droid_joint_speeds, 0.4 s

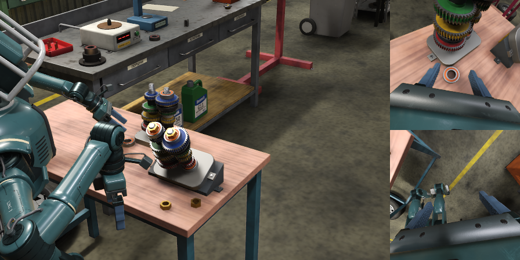R joints 106 88 -78 131 -70 111 -133, 279 -348 224, -1 0 -100, 0 -100 0, 110. L joints 79 98 -96 126 -119 32 29, 436 378 86, 70 -18 -69, -23 -97 2, 69. Torso joints 334. Base. Camera 150 -1395 985, 27 84 -46, 95 -32 -2

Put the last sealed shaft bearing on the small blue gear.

[0.02, 0.00, -0.02, 0.00, 0.00, 0.00, 0.00, 0.00, 0.04, -0.02, -0.20, 0.06, -0.44, -0.02, 0.42, 0.38, 0.000, 0.000, 0.000, 0.000]
